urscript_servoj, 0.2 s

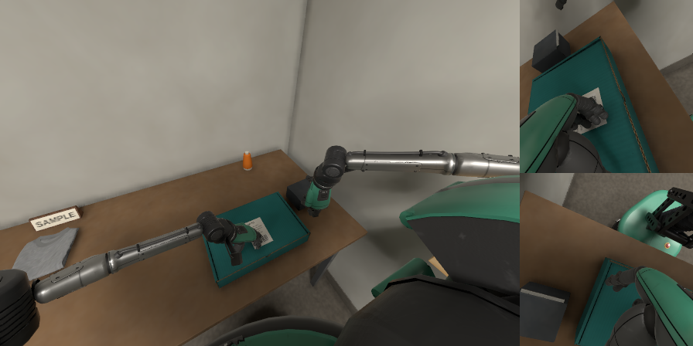R joints 76 91 -98 127 67 -66 -123, 370 -378 224, 73 -19 -66, -64 17 -75, 96, tips 15 -12 123, 24 106 124, 6 106 126, -10 40 66, -21 39 59. L joints 62 15 -101 86 68 -43 -3, 339 -110 84, -9 12 -99, -18 98 13, 82, tips 15 2 125, 21 -95 125, 4 -95 125, -12 -97 122, -28 -97 106. Torso joints 420. Base. Head -26 41. Camera 78 -37 688, 67 -33 -66, -43 -90 0
servoj([1.3316, 1.5814, -1.7068, 2.2093, 1.1621, -1.1439, -2.1527]) # right
rq_move(0) # right
set_thumb([0.015, -0.012, 0.123]) # right
set_index([0.024, 0.106, 0.124]) # right
set_middle([0.006, 0.106, 0.126]) # right
set_ring([-0.010, 0.040, 0.066]) # right
set_little([-0.021, 0.039, 0.059]) # right
servoj([1.0852, 0.2584, -1.7549, 1.5050, 1.1846, -0.7453, -0.0485]) # left
rq_move(38) # left
set_thumb([0.015, 0.002, 0.125]) # left
set_index([0.021, -0.095, 0.125]) # left
set_middle([0.004, -0.095, 0.125]) # left
set_ring([-0.012, -0.097, 0.122]) # left
set_little([-0.028, -0.097, 0.106]) # left
set_torso([0.420])
set_base([0.000, 0.000, 0.0000])
set_head([-0.4494, 0.7193])

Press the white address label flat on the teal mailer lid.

servoj([1.3318, 1.5801, -1.7067, 2.2069, 1.1635, -1.1438, -2.1540]) # right
set_middle([0.006, 0.107, 0.125]) # right
servoj([1.0817, 0.2530, -1.7572, 1.4942, 1.1849, -0.7442, -0.0521]) # left
rq_move(34) # left
set_index([0.021, -0.095, 0.126]) # left
set_middle([0.003, -0.098, 0.126]) # left
set_ring([-0.012, -0.096, 0.122]) # left
set_little([-0.027, -0.098, 0.106]) # left
set_base([0.000, 0.000, -0.0001])
